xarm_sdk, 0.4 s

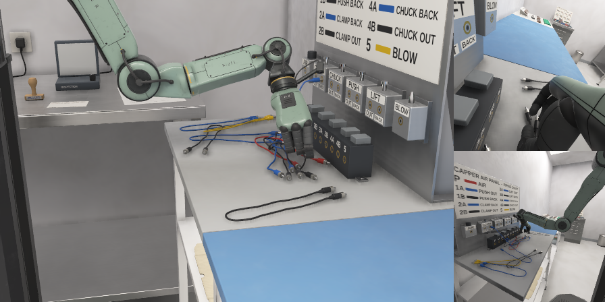R 636 -126 46, 28 -1 -96, -24 -97 -6, 11, tips 22 35 129, 23 78 130, 8 53 90, -13 48 79. Base. Camera 219 -1326 477, 17 93 -32, 98 -18 -1
arm.set_servo_cartesian([636.1, -125.6, 45.6, -176.4, -15.7, -14.9])
arm.set_gripper_position(78)
arm.move_thumb(22.4, 35.3, 128.7)
arm.move_index(23.4, 77.5, 130.1)
arm.move_middle(8.3, 52.5, 89.8)
arm.move_ring(-13.3, 48.4, 79.5)
base.move(0.0, 0.0, 0.0)

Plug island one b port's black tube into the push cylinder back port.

arm.set_servo_cartesian([615.8, -129.2, 50.0, -169.0, -19.2, -46.1])
arm.set_gripper_position(83)
arm.move_thumb(22.5, 35.5, 128.8)
arm.move_index(23.7, 77.7, 129.9)
arm.move_middle(8.3, 52.6, 90.0)
arm.move_ring(-13.3, 48.7, 79.1)
